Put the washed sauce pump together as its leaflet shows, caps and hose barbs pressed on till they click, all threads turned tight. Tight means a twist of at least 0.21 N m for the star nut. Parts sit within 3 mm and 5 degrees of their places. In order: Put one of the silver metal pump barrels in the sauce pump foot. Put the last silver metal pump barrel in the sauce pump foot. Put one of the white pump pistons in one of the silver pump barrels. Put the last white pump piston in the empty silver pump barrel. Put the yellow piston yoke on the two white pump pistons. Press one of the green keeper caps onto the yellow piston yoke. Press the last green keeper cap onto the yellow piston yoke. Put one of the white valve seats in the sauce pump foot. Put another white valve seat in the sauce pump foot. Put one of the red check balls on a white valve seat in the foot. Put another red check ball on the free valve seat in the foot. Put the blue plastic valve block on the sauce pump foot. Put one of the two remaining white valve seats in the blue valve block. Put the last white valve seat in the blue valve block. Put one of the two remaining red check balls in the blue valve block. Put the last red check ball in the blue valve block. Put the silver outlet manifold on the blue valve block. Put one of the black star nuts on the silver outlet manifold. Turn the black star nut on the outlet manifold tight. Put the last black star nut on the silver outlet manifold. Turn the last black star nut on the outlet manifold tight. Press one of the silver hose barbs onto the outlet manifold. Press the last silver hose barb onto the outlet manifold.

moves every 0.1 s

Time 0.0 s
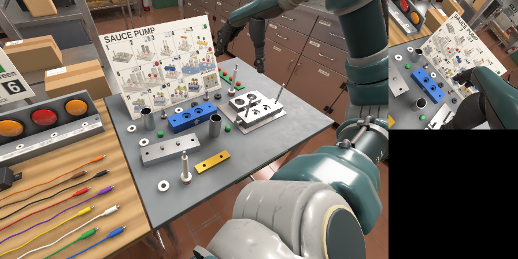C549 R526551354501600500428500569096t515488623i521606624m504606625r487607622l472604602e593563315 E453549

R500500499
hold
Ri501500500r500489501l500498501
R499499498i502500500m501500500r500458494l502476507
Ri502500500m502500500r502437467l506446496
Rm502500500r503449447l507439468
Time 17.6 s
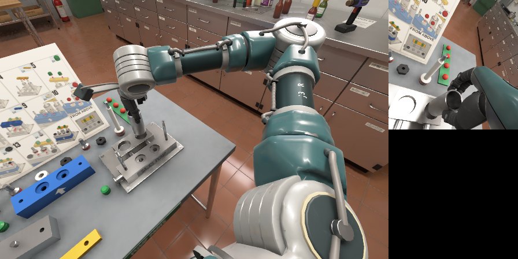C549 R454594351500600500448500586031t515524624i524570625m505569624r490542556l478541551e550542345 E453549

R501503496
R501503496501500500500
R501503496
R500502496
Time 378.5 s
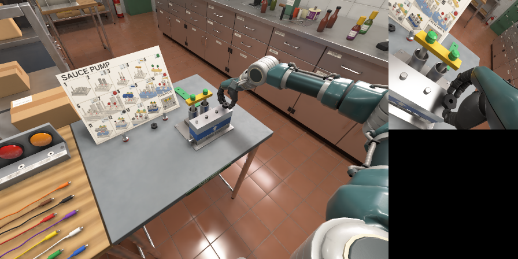C549 R532621393500600500441500581028t515525624i524568625m506568624r491539560l479539554e597558309 E477549

R499499498500503500500t500503501m501497501
R499500498500515500500t500501500i500499500m500500501
R499501498499529499500t501512497i499494498m500496498r500501500l500501500
R499501498499538499500t503523492i498489496m499491495r500500497l501500497
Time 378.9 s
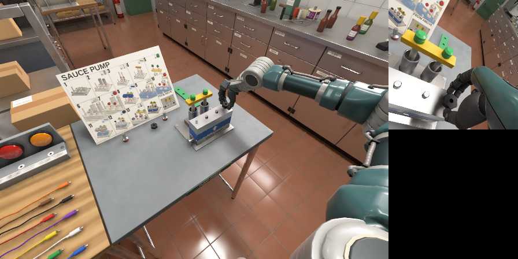C549 R532621393500600500458500591025t514527624i524567626m506567625r490541566l479539559e597558309 E477549

R499500499500544499500t503519494i499490497m500491496l501500497
R499500499500549500500t503521494i499488497m499490497r500500497l501500497
R499500499500553500500r500500497l501500498
R499500498499555500500t503520494i498489497l500500498
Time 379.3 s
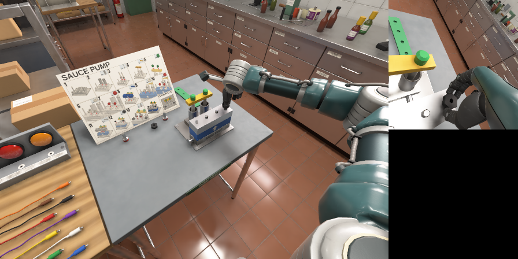C549 R532621393499600500531500595023t514528624i524566625m506565625r490540561l479539555e591560315 E477549

R499501498499556499500t503519494i498490497m500493497r500500497l500500498e460505529
R499501498498557499500t503516496i498492498m500494498l500500498
R499501498498557499500t503515496m500495498r500501497l500501498
R499502497498555499500t502512498i499494499m500496499
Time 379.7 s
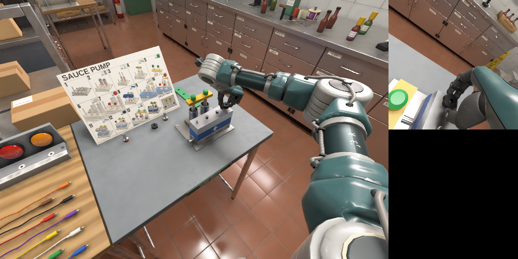C549 R532620394500600501589500545023t514527624i524566625m506565625r490541558l479540553e575563326 E477549

R499502497498537499500t501505499i500498499m500498499r499500500l501500500
R500502497499513500500t499500500i501500500m500501500r500499502l500499501
R500501497500483500500t500499500i500501500e513496495
R501501498500460500500t500498500i500502500m500501500
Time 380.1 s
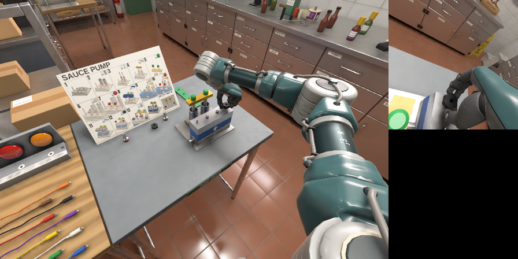C549 R532621393501600501592499540026t514526624i524568626m506566625r490540560l478539553e570564328 E477549

R500499498500447500500t500498500i500502500m500503500
R500498499500444501500i500502500e544492475
R499498499501443501500
R499498499501443501500
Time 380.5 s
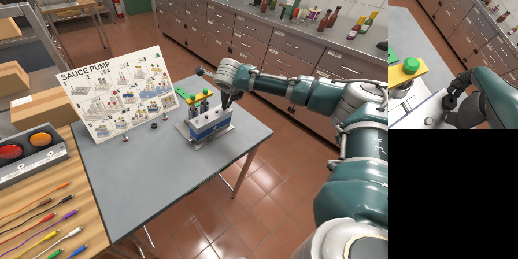C549 R532620393500600500547500588030t514524624i524570625m506569625r490540560l478539554e586560319 E477549

R499498499501444501500r500500502l501500502
R499497499501445501500t501499500l501500503e525492478
R499497500501451501500r500500502l500500503
R499497500501457501500r500500502l500500502
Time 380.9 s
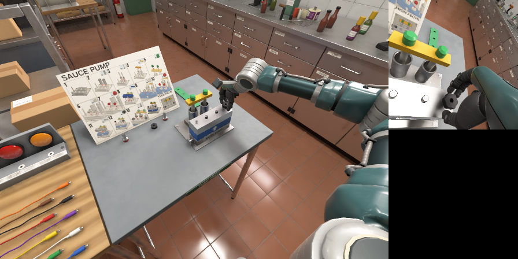C549 R532621393501600499468501595031t515523624i524570626m506569625r490540562l479539556e595559311 E477549

R499498500501462502500t500502500i499498500r500500504l500500504
R499498500501474502500t500506500i499495500m501496501
R500498499501490501500i500495500l500500502
R499499498500511500500t500501500i500499500m500499500e501496499
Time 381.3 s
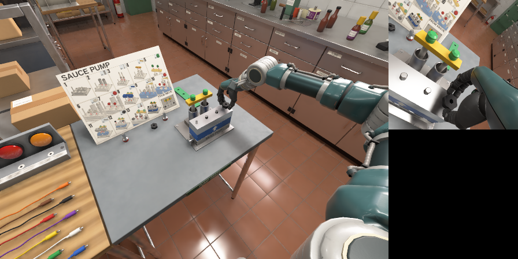C549 R532621393501600500443500582026t515526625i524568626m507567626r490540566l479539560e596559309 E477549

R500499498500527500500t501507498i500496498m500499498l500500499
R500499498500536500500t502514496i499493498m499495497r500500497l501500497
R499500498500542500500t502516495i499491497m500493497
R499500499499548500500t503519494i498489497m500492497r500500497l501501497
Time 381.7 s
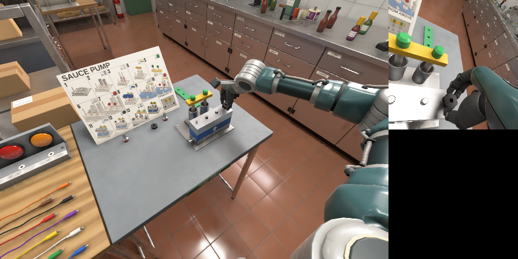C549 R532621393500600500491500600023t514529624i524567625m506566624r490540563l479539557e595559311 E477549

R499500499499553500500t503519494i498488497r500500497l501501497
R499500499499555499500t504520494i498488497m499492498
R499500498499556499500r500500497l500500498
R499501498499557499500t504519494i498489497m500493498r500500497l500500498e458505528
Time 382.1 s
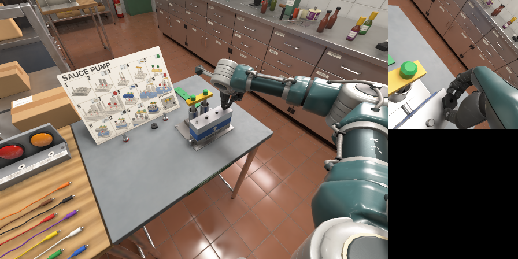C549 R532621393500600500554500584022t514529624i524566625m506565624r490540560l479540554e584561320 E477549

R499501498498557499500t504517495i498490497m500494498l500500498
R499501498498557499500t503515496i498491498m500496499
R499502497498541500500t501507498i499496499m500498499
Rt499500500i501500500m499500500r500500501l500500501
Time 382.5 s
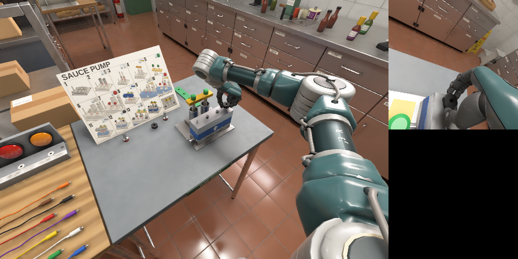C549 R532620393500600501597500525023t514528624i524567625m506566624r491540558l479540553e569563328 E477549

R501501497499489500500t500499500i500501500m500501500
R501501498500464500500t500499500i500502500m500502500
R500500498500449500500t500498500i500502500m500503500e539493481
R500498499501444500500i500502500
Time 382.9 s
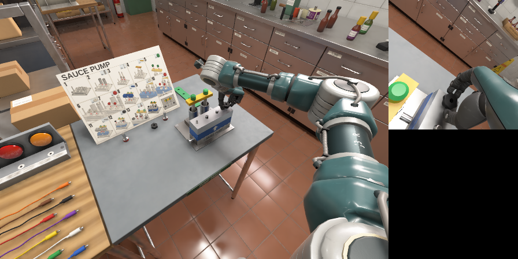C549 R532621393500600500574500568029t514525624i524569625m506568624r491540559l479540554e577562325 E477549

R499497499501443501500m500501500
R500499499501443501500i500500499e538493473
R499498499501444501500t500499500i500499500r500500502l500500502
R499498499501444501500t501499500i499500500m500501500
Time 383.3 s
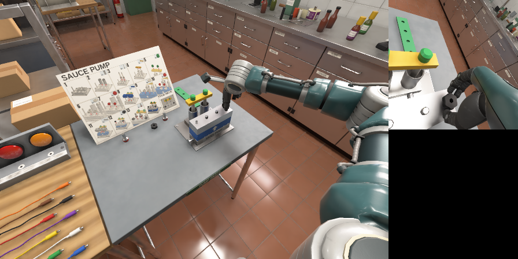C549 R532621393501600500514500599030t514525624i524570625m506569624r491540560l479540554e591559314 E477549

R499498499501449501500i500500501m501501501e518493484
R500498500501456501500r500500502l500500502
R499497500501461501500
R499498499501471501500r500500502l500500502
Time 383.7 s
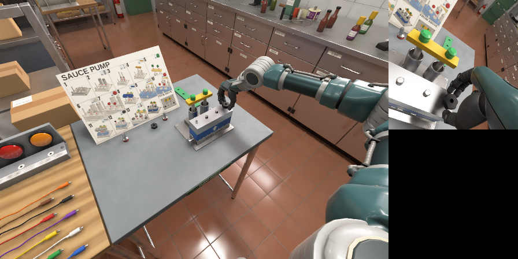C549 R532621393501600499447501585031t515524624i524570626m507570625r491540563l478540557e596557310 E477549

R499498499501485502500r500500502l500500502
hold
Rr500500502
Rr499501502l501499501
Rt500503500i500495499m500497500
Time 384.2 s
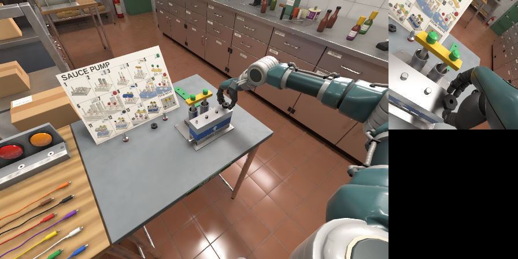C549 R532621393500600500441500581031t515524624i524570626m507570625r491540565l478540558e597558309 E477549

R500500499500501500500t500505500m500495500
R500500499500505500500
R500500498500517499500t500505499i499498500m500498499
R500500498499529499500t501514496i498494498m499494497r500500497l500501498
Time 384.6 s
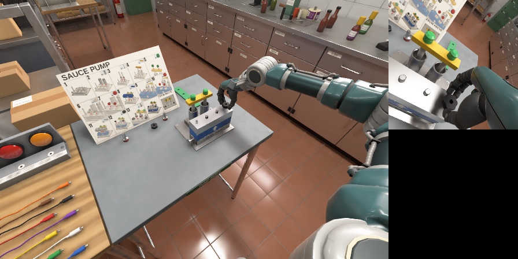C549 R532621393500600500445500583026t515526625i524566625m507567626r490540566l479539559e597558309 E477549

R500500498500538499500t502520494i498490497m499491496l501500497
R500501498500545500500i498489497m499490496r500500497l501500497
R500501499500550500500t502520494i498488497m500489496r500500497l501500498
R500501499499553500500r500500497l500500498
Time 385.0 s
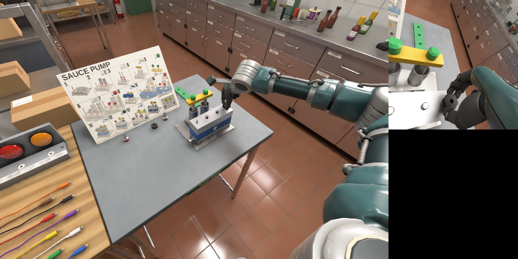C549 R532621393500600500497500600023t515528624i524566625m506567625r490540563l479539556e593559313 E477549

R500501498499555499500t502519494l500500498
R500502498498557499500t502519494i499490497m499491497r500500497l500500498
R500502497498557499500t501518494l500501498e456505528
R499502497498557500500t501517495i499491498m500492498r500501497l500501498
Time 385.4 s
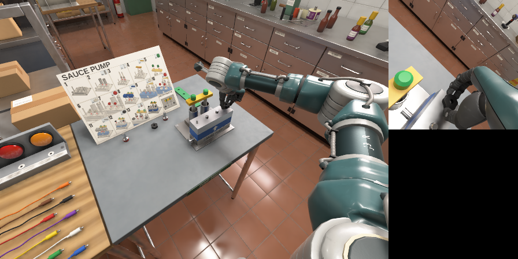C549 R532620394500600501574500568023t515528624i524565625m506566625r490540559l479540553e579561324 E477549

R499502496498553499500t500513497i499494499m500494499
R499502496498535500500t500505499i499498499m500498499r500500501l500499500
R499502496499510500500t501500500i500501500m500500499l500499501
R500502497499480500500t500499500i500501500m500501500
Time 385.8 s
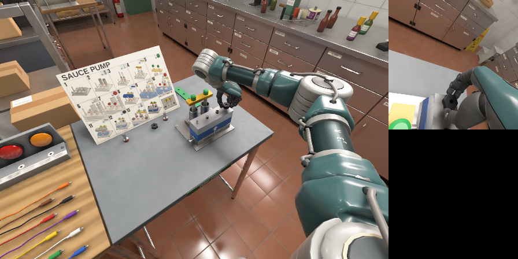C549 R533620393500600501597500524024t515527624i524566625m506567625r490540558l478540553e568563328 E477549

R500501497500458500500t500498500i500502500m500502500e533493485
R500500498500447501500
R500498499501443501500
R499499499501442501500e541493473
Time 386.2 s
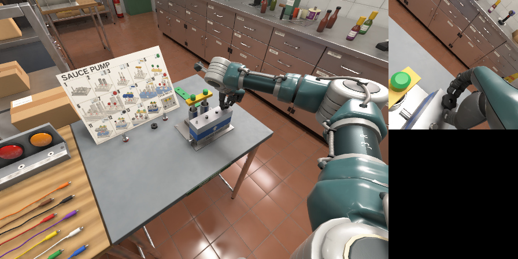C549 R532621393500600500563500578029t516525624i524568625m506569625r490540559l478539553e582561322 E477549

R498498499501442500500
R498498499501443501500
R498498499501445501500e525494478
R499498499501451501500
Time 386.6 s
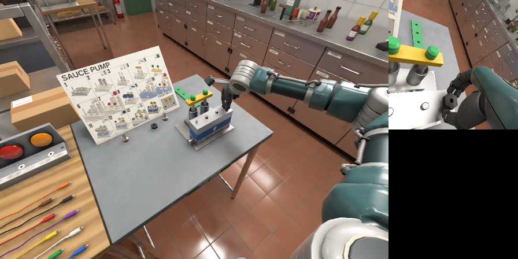C549 R532622393501600499490501599030t516524624i524569625m506569625r490540559l478539553e594559312 E477549

R499497499501457502500
R499497499501462502500t499502500i499500500m500499500r500500507l501500506
R499497500502475502500t500503500i499499500
R499497500501491501500t501514497i499494499m500494499r500501503l501500503
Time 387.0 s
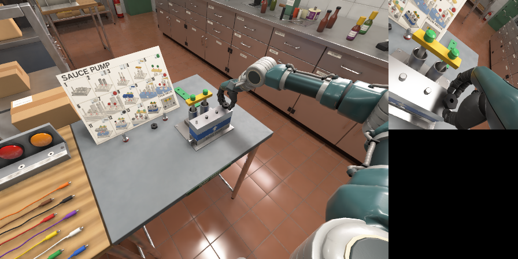C549 R532621393501600500443501582028t515525624i524569625m506568625r490540565l479539558e596558309 E477549

R499498499500512500500t502526491i499487497m500488496r500501498l500501498
R499499498500527500500t503531488i498485495m499486494r500500497
R499499498500537500500t503526490i498487496m499489495r500500497l501500498
R499499499500543500500t504525491i498486496m499489496r500500497l501501498
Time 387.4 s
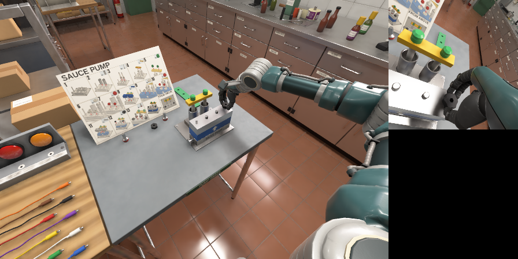C549 R532621393500600500463500593022t514529624i524567625m506566624r490540563l479540556e596558310 E477549

R499499499500549500500t503522493i499487497m500490497l501501498
R499500499500553500500t503521493i499488497m500491497r500500497l500500498
R499500499499555500500t502518495i498490498m500493498l500500498e466503528
R499501498498556499500t502515496i498492498m500495498r500501497l500500498
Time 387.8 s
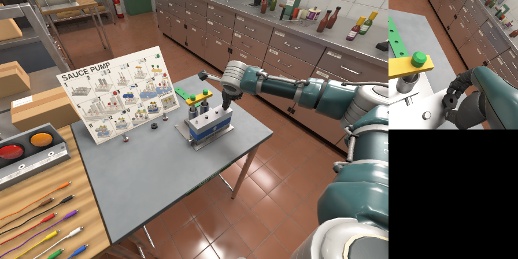C549 R532621393499600500538500592022t515528624i524566625m506565624r490540559l479540553e588560318 E477549

R499501498498557499500t502513496i499494498m500496498l500501498
R499501498498557499500t503512497i499495498m500497499
R499501497498556499500t502510498i499496499e453508523
R499501497498539499500t501504499i500498500m500499500
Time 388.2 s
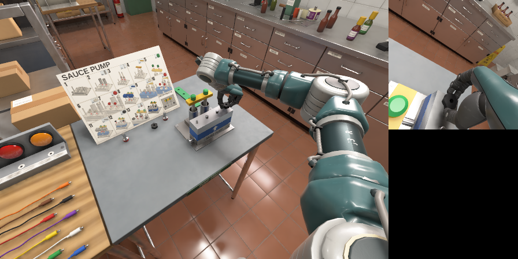C549 R532620394499600501588500547024t514528624i524567625m506566624r490541557l479541552e571562328 E477549

R500501497499516499500t499500500i500500501m500499500l500499501
R501501497500486500500t500499500i500501500m500501500
R501501498500462500500t500498500m500502500
R500499498500448500500t500498500i500502500m500503500e539492481
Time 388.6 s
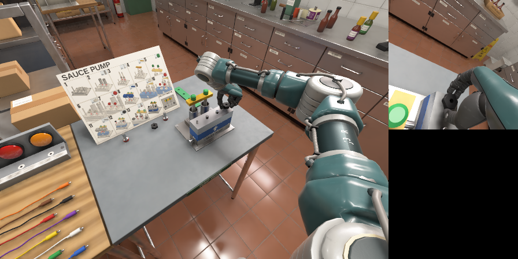C549 R532621393500600500589500546027t514526624i524568625m506567625r490541557l478540552e573562326 E477549

R500498499501444500500t500498500i500502500m500502500
R499498499501443501500t500498500
R499498499501443501500t500499500
R499498499501444501500r500499502l500500502e533493474
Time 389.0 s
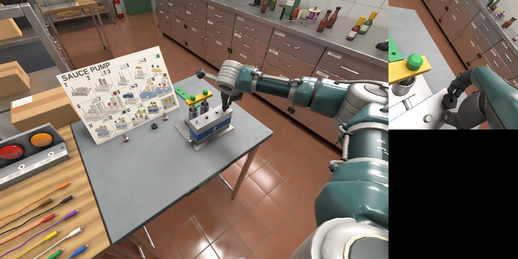C549 R532621393501600500540500592031t514524624i524570625m506569625r490541557l478540552e589560317 E477549

R499498499501445501500m500501500
R499497500501450501500r500499506l501498503
R499497500501456501500l501499503e511496489
R499498499501461502500t501500500l501499503
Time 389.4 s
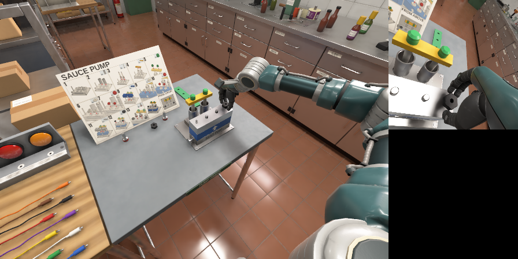C549 R532621393501600499463502593032t514523624i524570625m506570625r491540562l479539556e596558310 E477549

R499497500502472502500r500500502
Rr500500502l500500502
hold
R499499498500500500500r499500502
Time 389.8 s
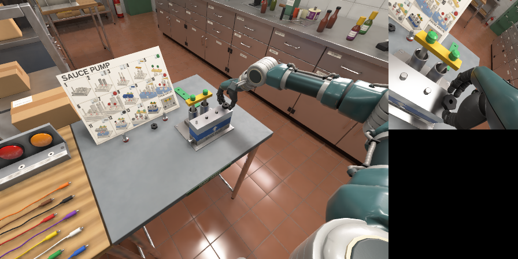C549 R532621393500600500441500581032t515523624i524570625m506570625r490540565l479539559e597558309 E477549

Rl500500501
hold
Rt500504500i500496500m500497501
Rt500505500i500495500m500496501
R500500498500505500500i500495500m500496500
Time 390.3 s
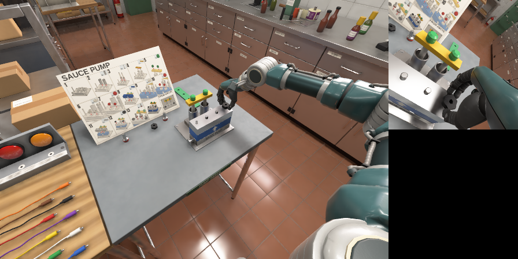C549 R532621393500600500441500581027t515526624i524567626m506568626r490540566l479539559e597558309 E477549

R500501498499519500500t500507498i500496499m500497498r500500499
R500501498499531500500t502518494i499491497m500492496r500500497l501501498
R499501498500539500500t503524492i498488496m500489495
R499500498500545499500t504522493m500490496r500500497l501501497
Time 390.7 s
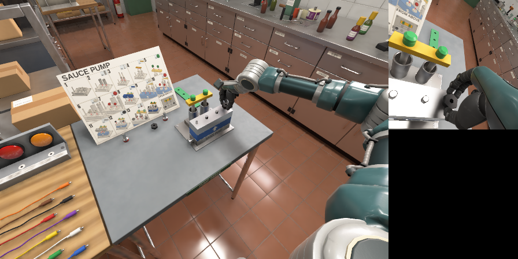C549 R532621393500600500481500598023t514529623i524567625m506566624r490540564l479540557e596558310 E477549

R499500499499550499500t504523492i498487496m500489496r500500497
R499501499499554500500l500500498
R500501498499556500500t504522493m500490497r500500497l500500498e466504527
R500501498499556499500t504520494i497489497m500491497l500500498
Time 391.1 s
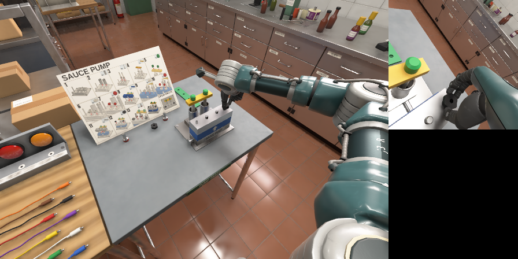C549 R532621394499600501553500585023t515528624i525566625m506566624r490540560l479540555e587560319 E477549

R499502498498557499500t504519494r500501497l500501498
R499502497498557499500t503518495i498490498m499493498r500501497l500501498e455507524
R499502497498552500500t502512497i499493499m500495499r500500499
R499502497498532500500t500504499i500498499m500499499r500499501l500499501
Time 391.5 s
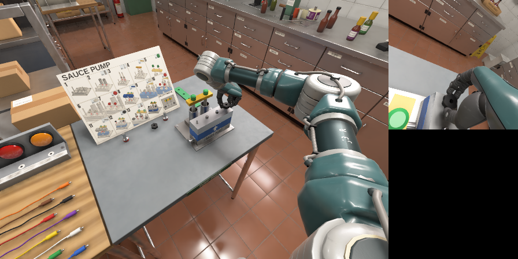C549 R532620394500600501596500528023t515528624i524567625m506566625r490540558l478541552e570562328 E477549

R500502497498507500500t500499500i500500499m501500500
R500502497499478500500t500499500i500501500m500501500
R500501498500457500500t500498500i500502500m500502500
R500500498501446500500t500498500i500502500m500503500e543492478
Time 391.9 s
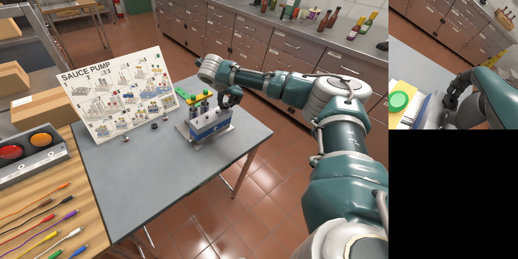C549 R532621393500600500586500551028t515525624i525569625m506568625r490540559l478540554e574562326 E477549

R500498499501444501500
R500497499501443501500i499500500m500501500
R499498499501443501500t500499500r500500502l501500502e537495472
R499498499501444501500i499500500r500501504l501499504
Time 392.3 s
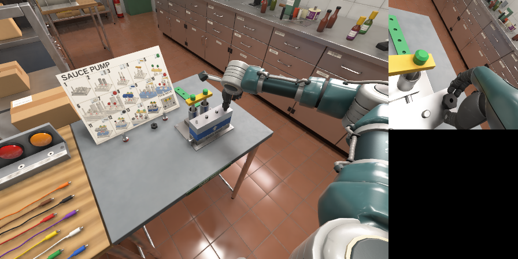C549 R532622393501600500516500599031t515524624i524569625m506570625r490540561l478540555e590559316 E477549

R499498499501446501500e523492480
R499498500501452501500r500500502l500500502
R499497500501458501500r500500502l500500501
R499497500501464502500t500502500i500501500m500501500r500500503l500500502
